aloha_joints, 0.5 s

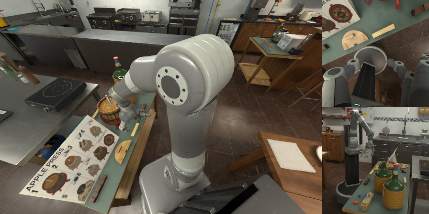R joints 5 5 25 127 -19 57 73, 427 124 227, -1 -1 -100, 41 -91 0, 66, tips 0 -46 176, 30 122 159, 0 43 178, -30 122 159. Torso joints 687. Base. Camera 10 123 834, 60 -29 -75, -43 -90 0
[0.089, 0.089, 0.435, 2.216, -0.323, 1.001, 1.267, 0.43, 0.000, -0.046, 0.176, 0.030, 0.122, 0.159, 0.000, 0.043, 0.178, -0.030, 0.122, 0.159, 0.687, 0.000, 0.000, 0.000]

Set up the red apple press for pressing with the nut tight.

[-0.142, 0.377, 0.484, 2.200, -0.487, 0.729, 1.418, 0.43, 0.000, -0.045, 0.176, 0.030, 0.125, 0.157, 0.000, 0.043, 0.178, -0.030, 0.125, 0.157, 0.687, 0.000, 0.000, 0.000]
